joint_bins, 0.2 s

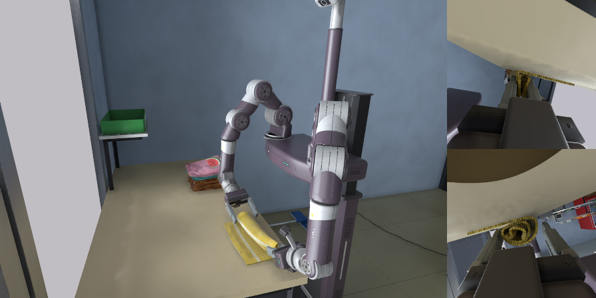R joints -5 43 86 47 -94 -64 -168, 302 36 33, -11 89 -44, -99 -7 11, 84. L joints 54 59 56 58 -139 -69 -171, 280 257 29, 10 -90 -43, 99 14 -7, 23. Torso joints 784. Base. Camera 665 966 639, -26 -92 -30, -96 28 0

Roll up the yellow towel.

128 130 127 127 128 128 128 229 128 128 128 128 128 128 128 57 128 128 128 128
